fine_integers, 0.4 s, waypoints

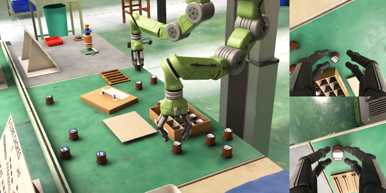R 211 -557 41, 0 0 -100, 24 97 0, 35, tips 18 -25 146, 18 25 146, -18 26 147, -18 -25 147. L 456 312 97, 0 1 -100, 92 -40 0, 44, tips 18 30 147, 18 -30 147, -18 -29 147, -18 29 147. Base. Camera 999 1290 779, -37 -83 -43, -90 43 -5
21096,-55681,4128,3728,31179,-42,3485,1817,-2549,14623,1842,2536,14649,-1842,2555,14656,-1842,-2543,14654,45624,31153,9742,-26226,-17204,-31,4371,1810,2980,14666,1842,-2991,14687,-1842,-2932,14672,-1842,2943,14690,0,0,0

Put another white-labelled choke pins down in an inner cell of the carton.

20915,-55596,4128,3593,31253,36,2944,1817,-2049,14623,1842,2036,14649,-1842,1955,14656,-1842,-2043,14654,45558,31154,9638,-26235,-17196,-26,4349,1810,2967,14666,1842,-3104,14703,-1842,-2909,14672,-1842,2963,14688,-37,12,1
